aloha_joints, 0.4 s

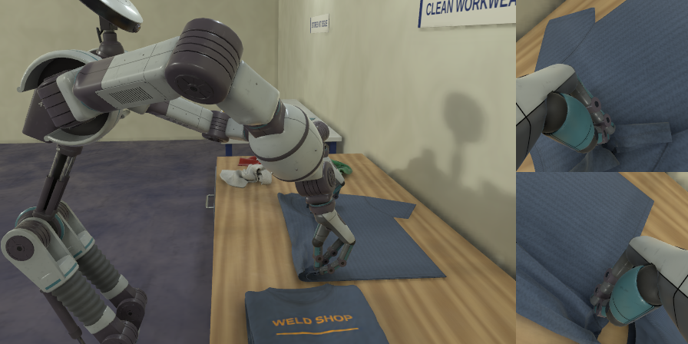R joints -45 136 34 102 79 -38 63, 691 -285 834, -35 0 -94, 94 0 -35, 0, tips 19 49 153, 31 57 153, 6 60 154. L joints 81 37 -62 87 52 -82 42, 788 185 836, -34 0 -94, -94 0 34, 0, tips 19 -50 153, 33 -54 152, 6 -63 155. Torso joints 469. Base. Camera 450 -1342 1417, 6 96 -29, 100 -7 0
[1.406, 0.650, -1.075, 1.516, 0.908, -1.432, 0.739, 0.00, 0.019, -0.050, 0.153, 0.033, -0.054, 0.152, 0.006, -0.063, 0.155, -0.782, 2.381, 0.600, 1.789, 1.381, -0.667, 1.095, 0.00, 0.019, 0.049, 0.153, 0.031, 0.057, 0.153, 0.006, 0.060, 0.154, 0.469, 0.000, 0.000, 0.000]

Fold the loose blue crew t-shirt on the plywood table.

[1.406, 0.650, -1.076, 1.515, 0.908, -1.432, 0.738, 0.00, 0.025, -0.075, 0.142, 0.029, -0.045, 0.147, 0.007, -0.054, 0.150, -0.793, 2.396, 0.610, 1.752, 1.415, -0.664, 1.062, 0.00, 0.024, 0.073, 0.143, 0.029, 0.044, 0.147, 0.007, 0.053, 0.150, 0.469, 0.000, 0.000, 0.000]
